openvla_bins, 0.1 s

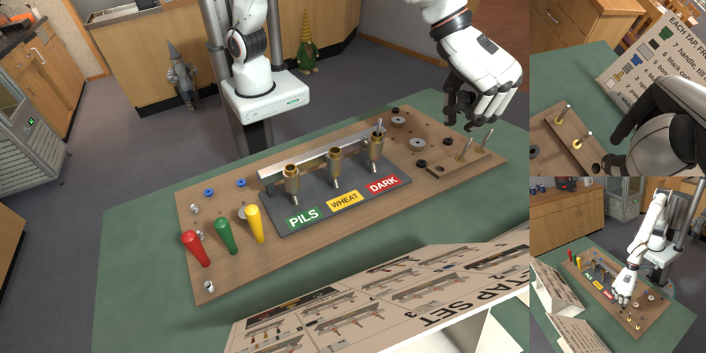R 438 -123 565, 13 70 71, 67 47 -58, 5, tips 21 47 177, 22 85 178, 9 62 105, -14 57 94, -31 56 85. Base. Camera 518, -14 -70 -70

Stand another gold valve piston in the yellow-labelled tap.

137 129 130 128 128 128 10 128 128 128 128 128 128 128 128 128 128 128 128 128 128 128 128 128 128
